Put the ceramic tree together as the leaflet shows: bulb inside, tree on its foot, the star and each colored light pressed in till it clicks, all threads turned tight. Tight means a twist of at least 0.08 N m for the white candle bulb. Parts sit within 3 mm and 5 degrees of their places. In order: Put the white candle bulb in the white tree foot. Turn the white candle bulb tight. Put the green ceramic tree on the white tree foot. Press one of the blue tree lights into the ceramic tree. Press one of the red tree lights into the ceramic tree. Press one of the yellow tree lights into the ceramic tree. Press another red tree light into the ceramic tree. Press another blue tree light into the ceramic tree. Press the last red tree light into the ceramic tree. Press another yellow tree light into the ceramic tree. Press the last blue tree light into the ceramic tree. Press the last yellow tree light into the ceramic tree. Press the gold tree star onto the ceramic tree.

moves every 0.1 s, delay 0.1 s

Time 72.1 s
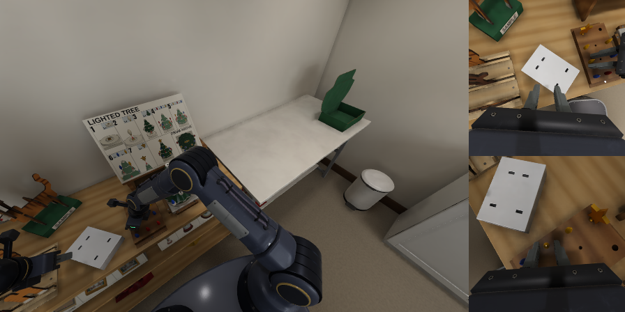C545 R392677322452588495489500599028e478574313 L362651285487590542596500528029e407541222

hold
R501499500500500500500
hold
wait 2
R501498499
R501492499
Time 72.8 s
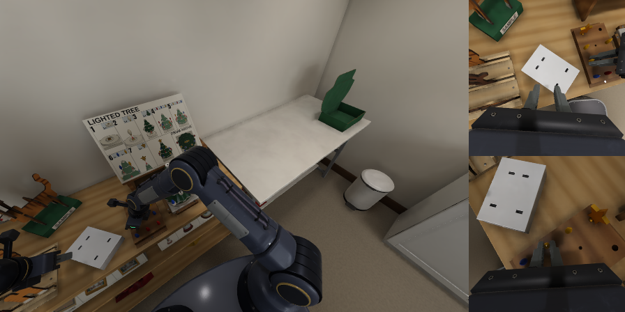C545 R392677322452587495489500599011e478574313 L362651285487590542596500528029e407541222

R503486500
R511482501
R520482501500501500500
R532481502500503500500
R542482503500504500500
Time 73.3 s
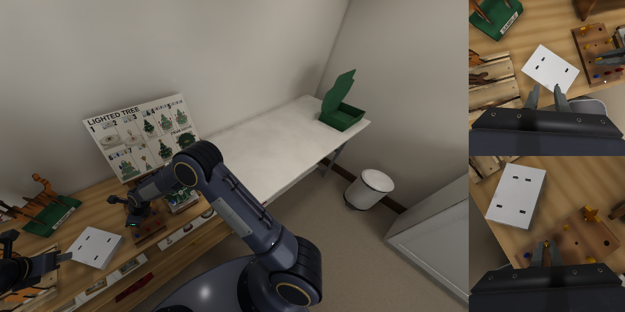C545 R396671322452587495490500599011e482568313 L362651285487590542596500528029e407541222

R548483502499504500500
R551484502499504500500
R552486503500504499500
R550488506500504499500
R549489512500503500500
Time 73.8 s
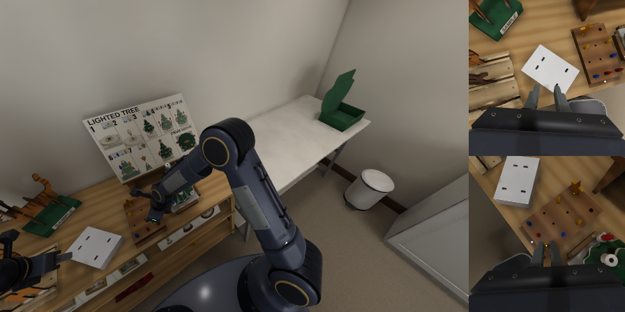C545 R419663324451587498497500600011e500553314 L362651285488590542596500528029e407541222

R548490518500503500500
R546492523500503500500
R542493527500503500500
R537495534
R530497539500502499500
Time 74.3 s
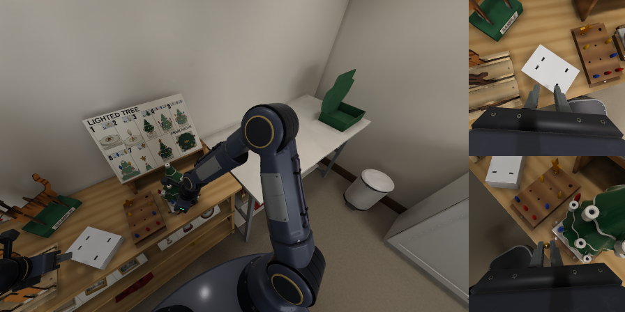C545 R443658334451587501503500600011e521547319 L362651285488590542596500528029e407541222

R518500539500502499500
R507502535500502500500
R500503527e498509511 L501499499
R498503518
R499501509
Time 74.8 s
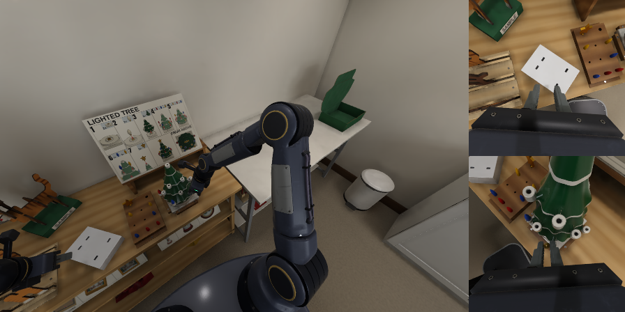C545 R451658352452587502506501600011e529551326 L362651285487590542596500528029e407541222

hold
hold
hold
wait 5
R501501499
R501503499
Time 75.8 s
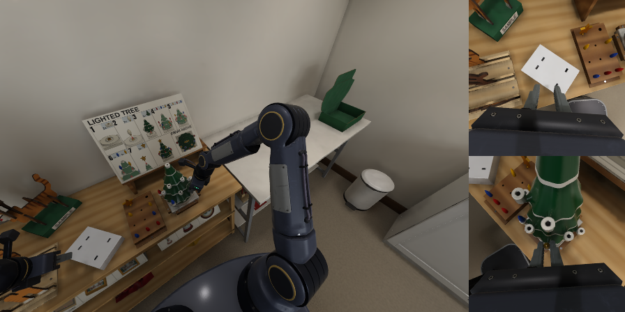C545 R451659355452587503506500600011e528552327 L362651285487590542596500528029e407541222

R501504498
R501504499
R501505499
R502505500
R502505499
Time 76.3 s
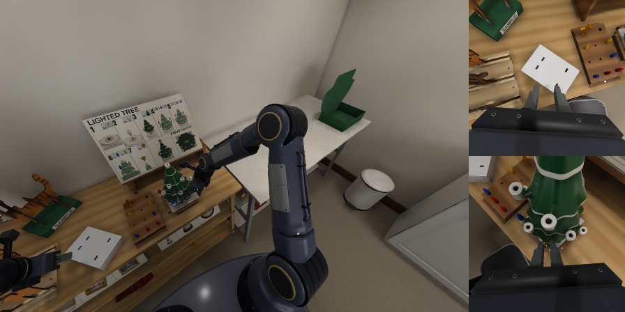C545 R451661354452587503506500600011e528553328 L362651285487590542596500528029e407541222

R502506499
R502507499
R502508499
R502509499
hold
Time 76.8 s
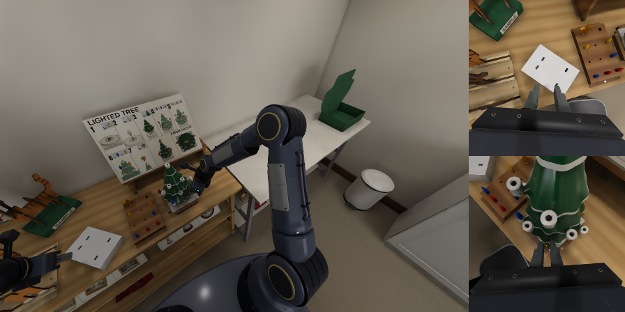C545 R451663355451587503506500600011e528554330 L362651285487590542596500528029e407541223

R501499500500500500500
hold
R501500499
hold
hold
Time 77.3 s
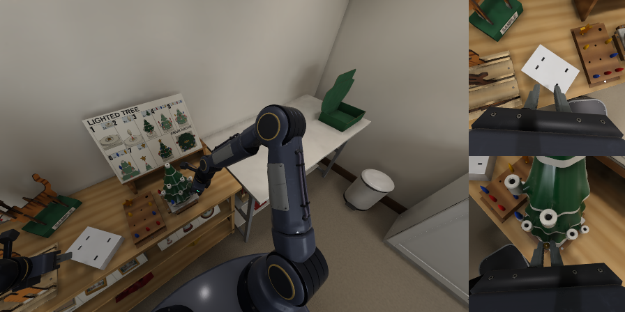C545 R451664354451587503506500600011e528555330 L362651285487590542596500528029e407541222

hold
R501500499500500499514
hold
hold
hold
R502498500
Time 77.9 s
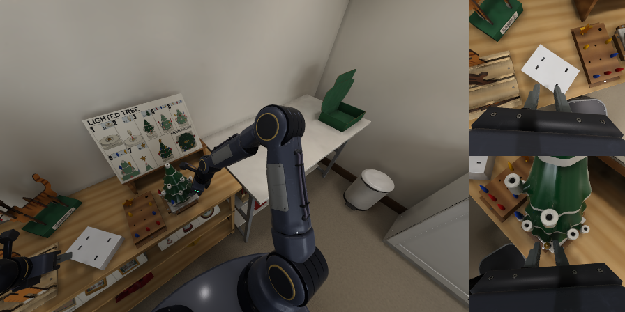C545 R451664354452588503506500600025e527555329 L362651285487590542596500528029e407541222

R505493500
R508486498
R510480492
R509477484500498500503
R500484471500495500500
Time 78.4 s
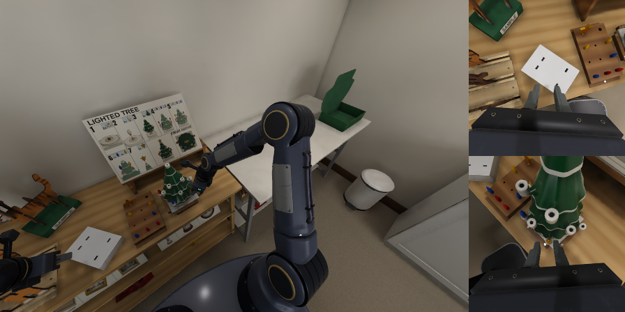C545 R454658352452587503506500600025e530551326 L362651285487590542596500528029e407541222

R489494458500493499500
R477505454499493499500
R468509457500493499500
R462512463500493499500
R457512468500493500500
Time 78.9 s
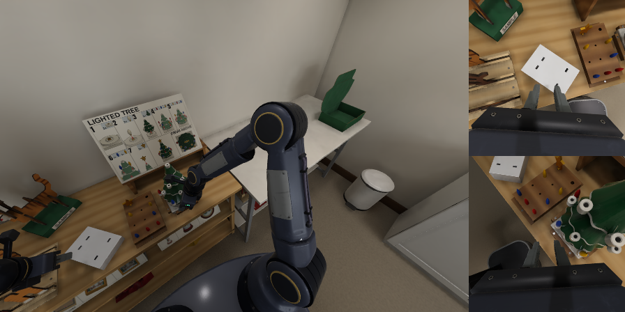C545 R443658332453588497494500600028e524547320 L362651285487590542596500528029e407541222

R455514473500494500500
R454514478500494500500
R456516482500494500500
R461517486500495500500
R471516490
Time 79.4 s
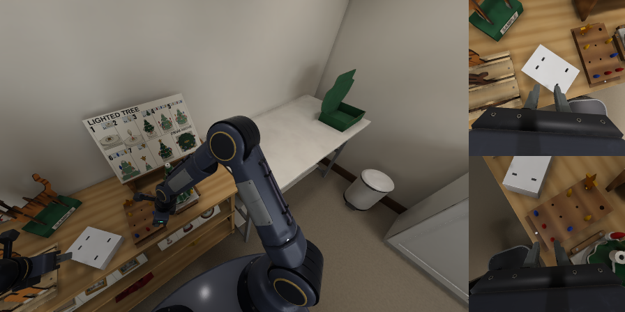C545 R420666320455589492483500598028e501555318 L362651285487590542596500528029e407541222

R482512494500498500500
R492506498
R498502499500500501500
hold
hold
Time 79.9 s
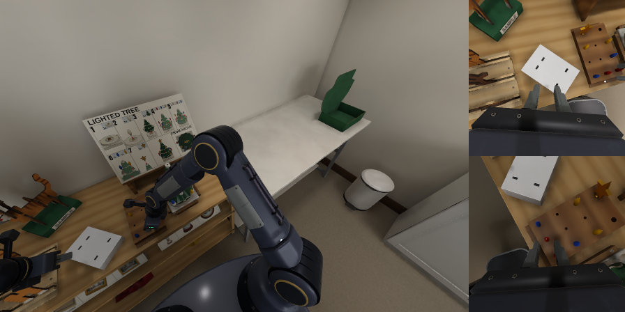C545 R412671318455589490480501598028e492561317 L362651285487590542596500528029e407541222

hold
R501499500
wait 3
R497506499
R493513498
R492516497
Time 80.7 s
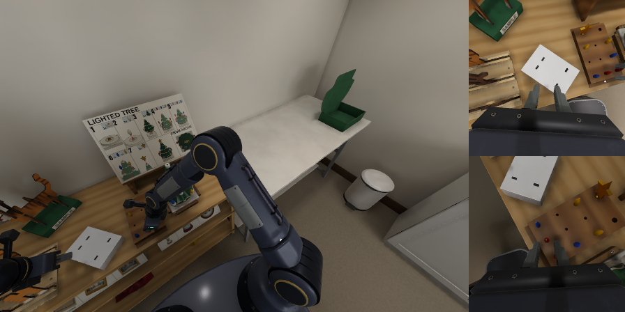C545 R411672318455589490481501598028e491562318 L362651285487590542596500528029e407541222

R493514498
R496507499
R499502499
hold
R502499499500500500471
